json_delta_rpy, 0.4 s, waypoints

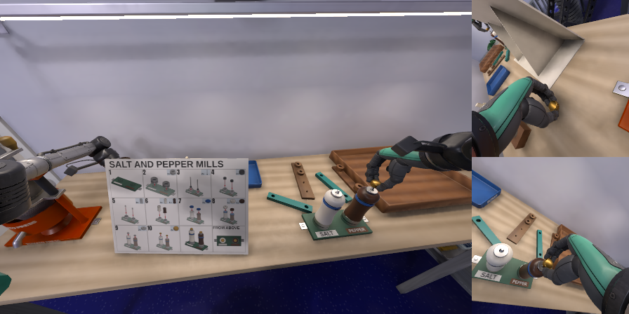R 493 -281 192, 0 -1 -100, 99 13 0, 16, tips 15 30 124, 24 60 125, 6 61 125, -10 43 56, -22 42 51. L 430 510 15, 0 0 -100, 22 98 0, 16, tips 15 -30 124, 24 -62 125, 6 -60 125, -10 -40 60, -21 -39 55. Base. Camera 122 20 509, 78 19 -60, 22 -98 -2

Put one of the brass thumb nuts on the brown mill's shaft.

{"right": {"position": {"x": 0.3, "y": 0.1, "z": -4.4}, "rotation": {"roll": 0.1, "pitch": -0.2, "yaw": 0.0}, "grip": 0.01, "thumb": {"thumb_x": 1.5, "thumb_y": 15.1, "thumb_z": -4.1}, "index": {"index_x": -1.3, "index_y": -6.8, "index_z": -2.1}, "middle": {"middle_x": -0.4, "middle_y": -8.9, "middle_z": -3.9}, "ring": {"ring_x": -0.1, "ring_y": 0.3, "ring_z": -0.2}, "little": {"little_x": 0.4, "little_y": 0.0, "little_z": 0.0}}, "left": {"position": {"x": 0.0, "y": 0.0, "z": -0.6}, "rotation": {"roll": -0.6, "pitch": -0.1, "yaw": 0.0}, "grip": 0.01, "thumb": {"thumb_x": 1.0, "thumb_y": -11.0, "thumb_z": -3.0}, "index": {"index_x": -1.1, "index_y": 6.7, "index_z": -1.8}, "middle": {"middle_x": -0.8, "middle_y": 3.9, "middle_z": -2.0}, "ring": {"ring_x": 0.0, "ring_y": -1.0, "ring_z": -3.0}, "little": {"little_x": -0.4, "little_y": -1.1, "little_z": -2.8}}, "base": {"forward": 0.1, "left": -0.5, "turn_left": 0.0}}
